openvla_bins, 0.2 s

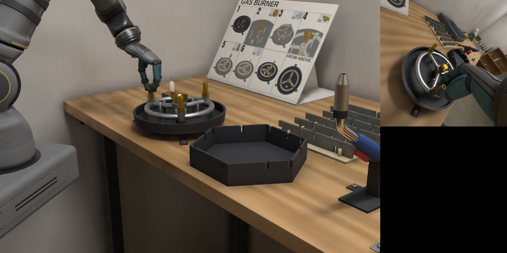R -100 -100 1244, 2 94 34, 81 18 -56, 4, tips 12 31 104, 17 49 106, 3 46 105. Base. Camera 1255, -2 -94 -33

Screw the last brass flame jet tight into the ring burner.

128 128 128 128 180 147 0 128 128 128 128 128 128 128 128 128 128 128 128
